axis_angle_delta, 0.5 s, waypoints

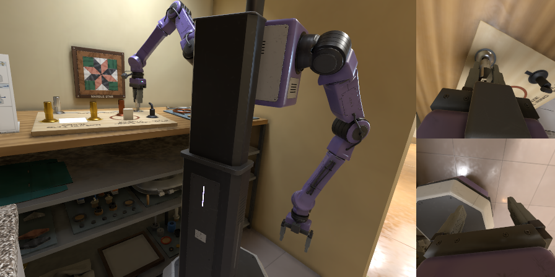R 199 -241 420, 0 0 -100, 0 -100 0, 94. L 101 684 933, 0 0 -100, -10 -100 0, 29. Base. Camera -688 -356 1082, 80 54 -27, 58 -81 7

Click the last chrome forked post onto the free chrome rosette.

right position: 0.0 0.0 0.0
left position: 0.0 0.0 -1.5; rotation: 0.91 -0.13 0.40 0.1; gripper: 0.1
base: 0.0 0.0 0.0
